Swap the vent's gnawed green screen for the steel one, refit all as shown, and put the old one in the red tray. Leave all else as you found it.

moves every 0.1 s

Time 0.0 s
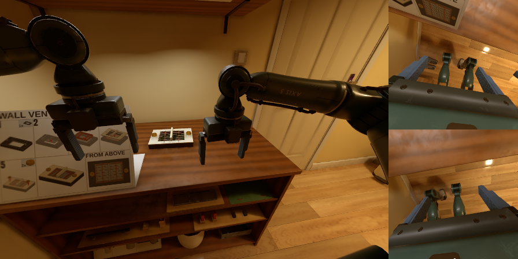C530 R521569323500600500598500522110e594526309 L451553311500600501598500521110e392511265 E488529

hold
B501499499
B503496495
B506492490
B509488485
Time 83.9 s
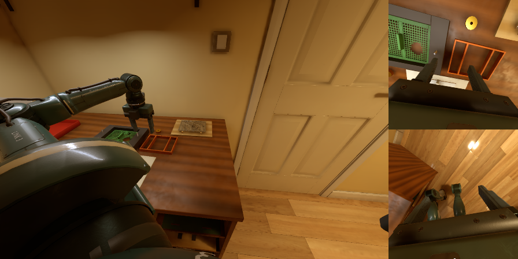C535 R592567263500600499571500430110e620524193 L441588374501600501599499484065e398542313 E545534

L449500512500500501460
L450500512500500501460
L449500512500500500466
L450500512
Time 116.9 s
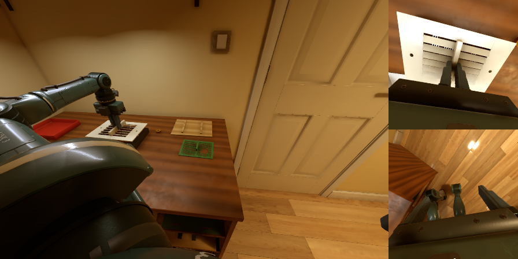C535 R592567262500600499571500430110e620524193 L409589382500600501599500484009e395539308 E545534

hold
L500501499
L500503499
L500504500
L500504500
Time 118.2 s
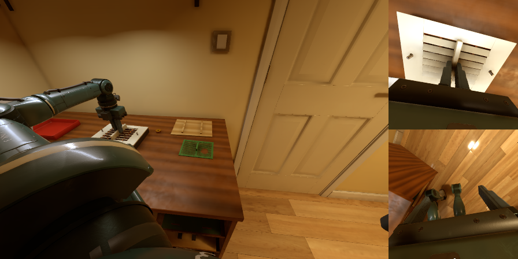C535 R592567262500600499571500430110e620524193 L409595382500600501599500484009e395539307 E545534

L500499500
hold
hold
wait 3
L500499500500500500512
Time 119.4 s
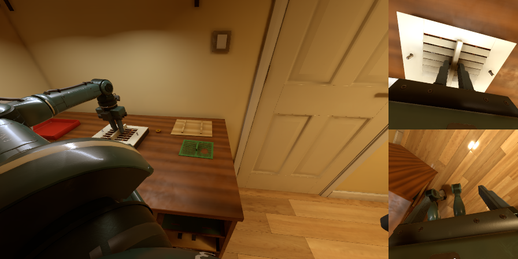C535 R592567263500600499571500430110e620524193 L409595382500600501599500484021e395539307 E545534

L500482499
L499480490500489500500
L497487477500472500514
L492494470500460500500
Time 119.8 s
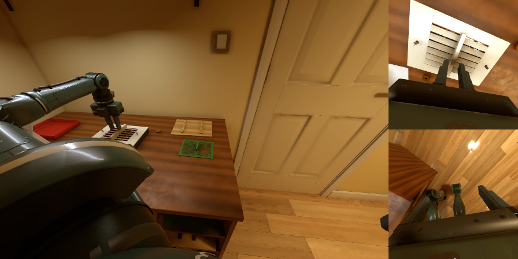C535 R592567262500600499571500430110e620524193 L409588377500600501600500503028e393538303 E545534

L486498471500455500500e489498470
L482500474500454500500
L478500476500454499500
L476500477500454499500
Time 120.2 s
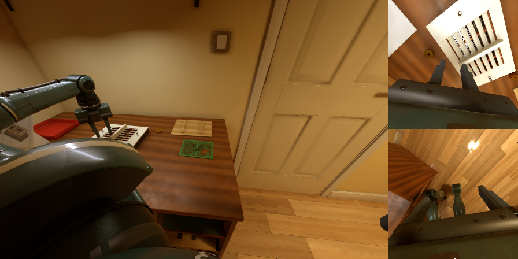C535 R592567263500600499571500430110e620524193 L401588366500600501576499565035e389536290 E545534

L476500477500454500500
L477503479499455500500
L479506481499457500500e498499481
L485512486500469500500e498503486
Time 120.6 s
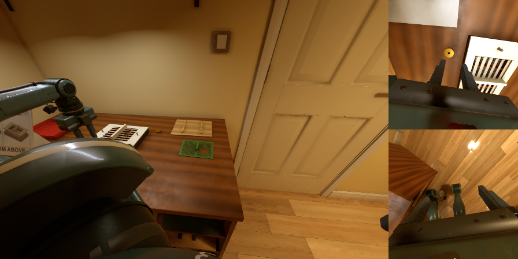C535 R592567262500600499571500430110e620524193 L391589357500600500518500598035e388534281 E545534

L492518492500486500500
L497515497
L499507499500500500500
hold
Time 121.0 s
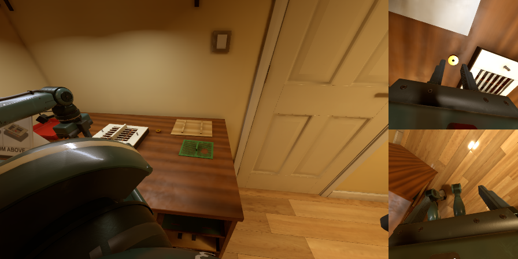C535 R592567262500600499571500430110e620524193 L389595354500600500506500600035e387536279 E545534

hold
L500501501
L500507501
L501513500
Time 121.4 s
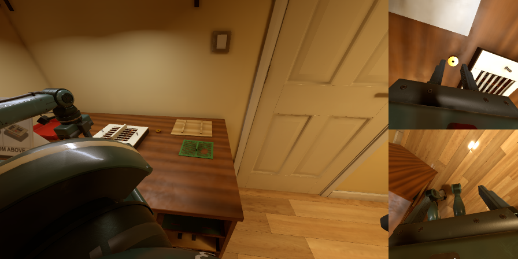C535 R592567263500600499571500430110e620524193 L389597355500600501506499600035e387536279 E545534

L501515500
L501514500
L500513500
L500510500
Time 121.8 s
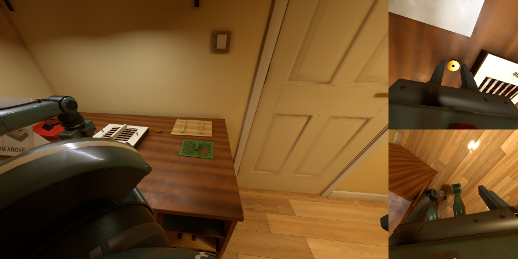C535 R592567263500600499571500430110e620524193 L389602355500600500506500600035e387537279 E545534

L500506500
hold
hold
L500500500500500500486
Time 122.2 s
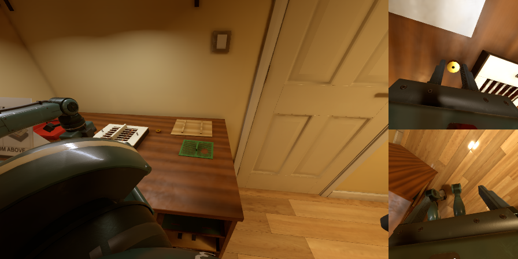C535 R592567263500600499571500430110e620524193 L389603355500600501506499600035e387538279 E545534

hold
hold
hold
L500499500
L500493500500500500493
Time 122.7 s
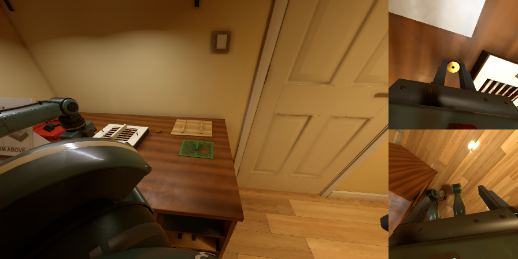C535 R592567262500600499571500430110e620524193 L389603355500600500506500600027e387538279 E545534

L500486500500500500504
L500480500
L500478500
L500479500
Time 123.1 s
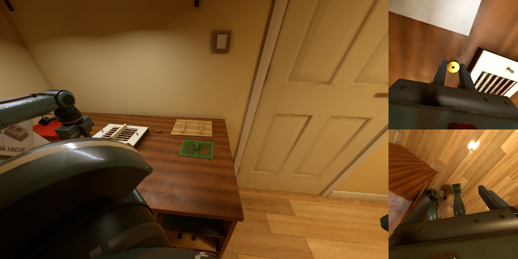C535 R592567262500600499571500430110e620524193 L389596355500600501506499600027e387535279 E545534

L500482500
L500490500
hold
L500500500
hold
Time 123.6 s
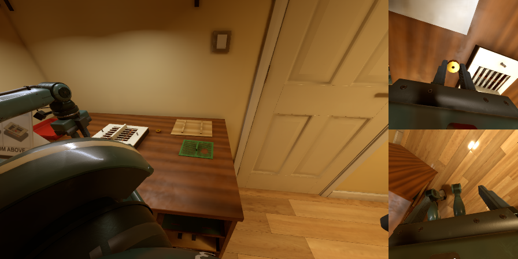C535 R592567263500600499571500430110e620524193 L389591355500600500506500600027e387534279 E545534

L500498500
L500490502500498500500e500501501
L499482506500493500500
L498485520500478500500
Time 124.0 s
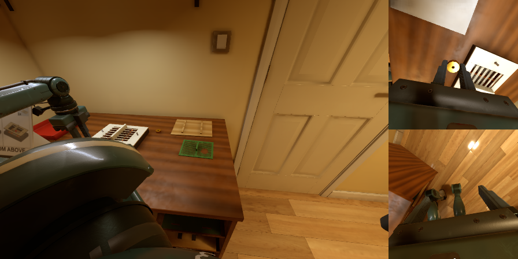C535 R592567263500600499571500430110e620524193 L389586357500600501497499600027e388534280 E545534

L497491533500462500500
L496495540500455500500
L495495541501454501500
L496495541501454501500
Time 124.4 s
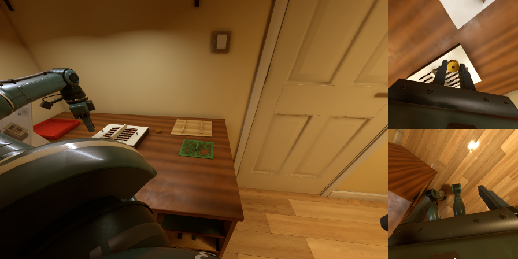C535 R592567263500600499571500430110e620524193 L387584374501600500436500577027e391532296 E545534

L496495539501455501500
L497496532501464501500
L497497522501475501500
L498498511500487500500
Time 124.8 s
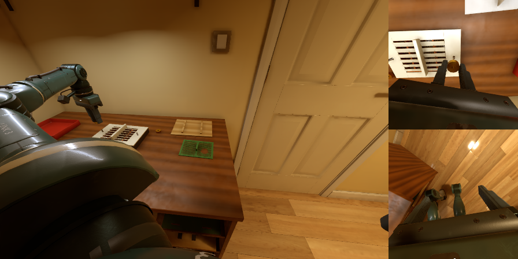C535 R592567262500600499571500430110e620524193 L386582385500600501409500541027e397534310 E545534

L499499504500496500500
hold
hold
L500508499500499500500
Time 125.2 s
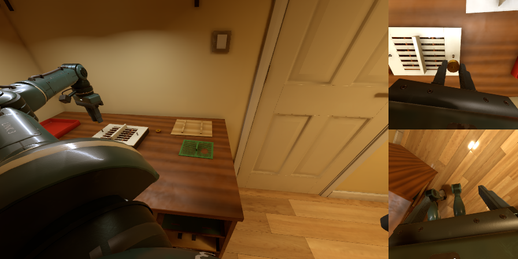C535 R592567262500600499571500430110e620524193 L386582386500600501407500537027e398534311 E545534

L499517499500498500500
L499520499500497500500
L499517500
L500509500
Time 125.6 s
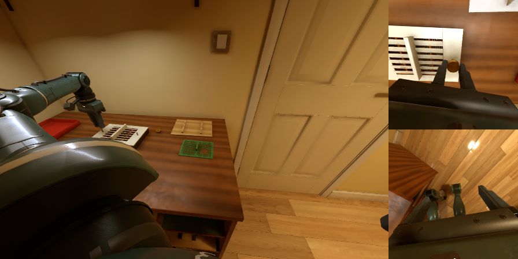C535 R592567263500600499571500430110e620524193 L385590386500600500406500534027e397535311 E545534

L500503500
hold
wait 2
L500502500
L501504500
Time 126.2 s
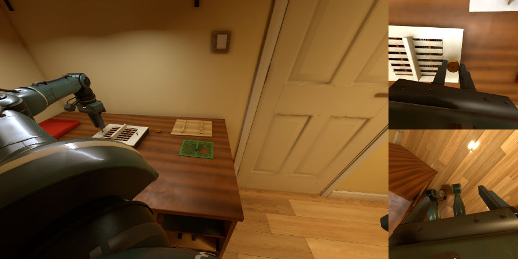C535 R592567263500600499571500430110e620524193 L385591386500600501406500534027e397535311 E545534

L501505500
L500505500
L500505500
L500505500
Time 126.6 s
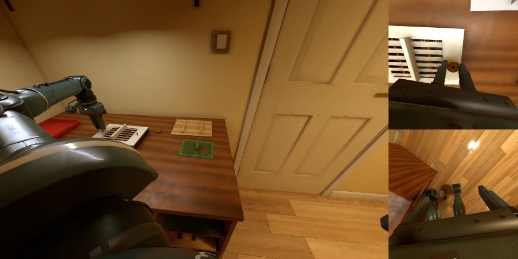C535 R592567263500600499571500430110e620524193 L385593386500600501406500534027e397536311 E545534

L500505500
L500505500
hold
L500500500
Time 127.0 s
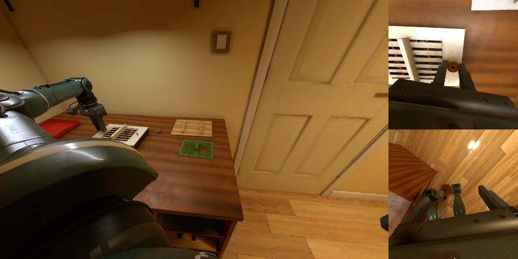C535 R592567263500600499571500430110e620524194 L385594386500600501406500534027e397536311 E545534

hold
hold
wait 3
L500500501500524500500
L500500501500549500500
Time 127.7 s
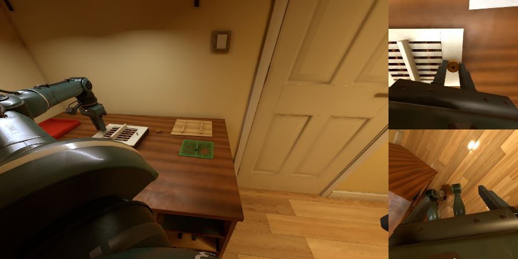C535 R592567263500600499571500430110e620524193 L386594386500600500412500547027e397536311 E545534

L500500501500559500500
L500500501500560500500
L500500501500560500500
L501500501500560500500
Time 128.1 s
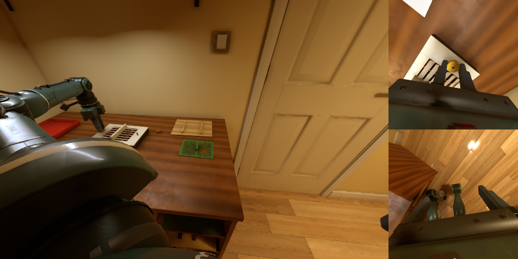C535 R592567263500600499571500430110e620524193 L385594386500600501481500598027e397536311 E545534

L501500500500560500500
L501500500500561500500
L501500500500560500500
L501500500500560500500
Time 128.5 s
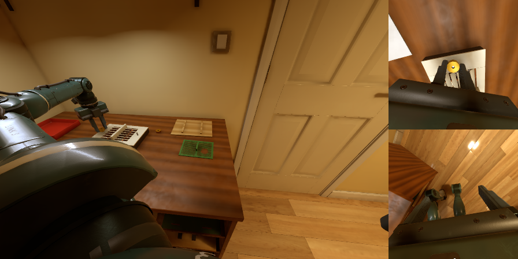C535 R592567263500600499571500430110e620524193 L386594386500600501564499576027e397537310 E545534

L501500500499560500500
L501500499499560500500
L501500499500560500500
L501500499500560500500
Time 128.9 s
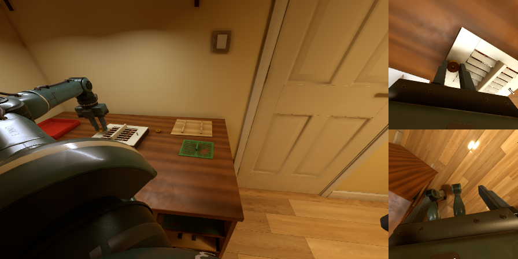C535 R592567262500600499571500430110e620524193 L386594386500600501600500497027e397537310 E545534

L501501499499560501500
L500501499499560501500
L500501499499560500500e500504499
L500501499499560500500
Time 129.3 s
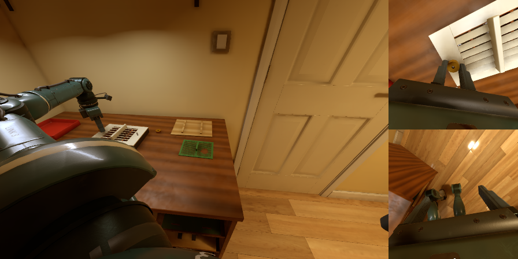C535 R592567262500600499571500430110e620524193 L386594386500600501561501421027e397538310 E545534

L500501499499560500500
L500501499499560500500
L499501499500560500500
L499501499500560500500
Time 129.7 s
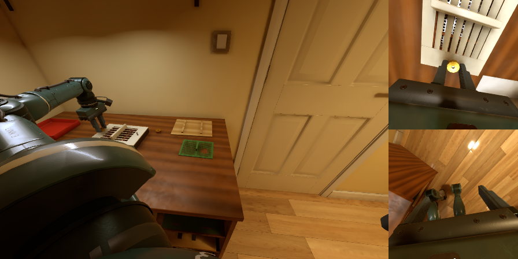C535 R592567263500600499571500430110e620524193 L386594386500600501476501403027e397538310 E545534

L499501499499560501500
L499501500499556501500
L499501500500535500500
L499501500500513500500
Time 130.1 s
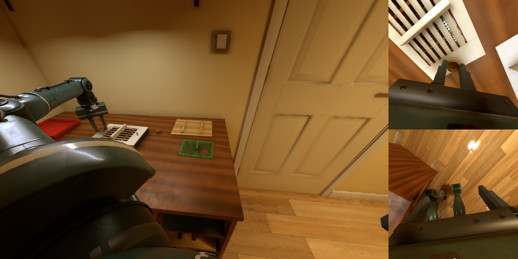C535 R592567263500600499571500430110e620524193 L386594386500600501416501445027e397538310 E545534

hold
hold
L499501500500475500510
L499501500500450500508
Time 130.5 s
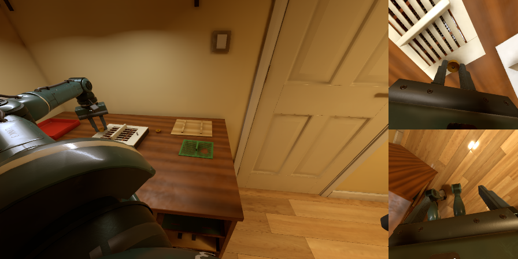C535 R592567263500600499571500430110e620524193 L386594386500600501423501436028e397538310 E545534

L499501500500440500500e500501501
L501500500500440500500
L501499500500440500500
L500499500500440500500
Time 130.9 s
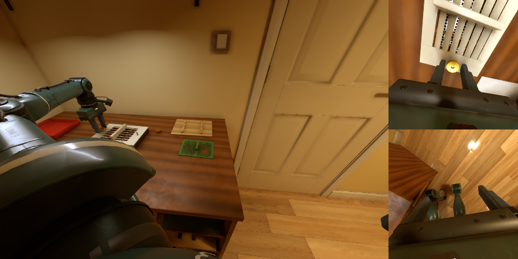C535 R592566262500600499571500430110e620524193 L385594386500600501502501400035e397538310 E545534

L500500500500440500500
L500500500500440500500
L500500500501440500500
L500500500501440500500e499501499
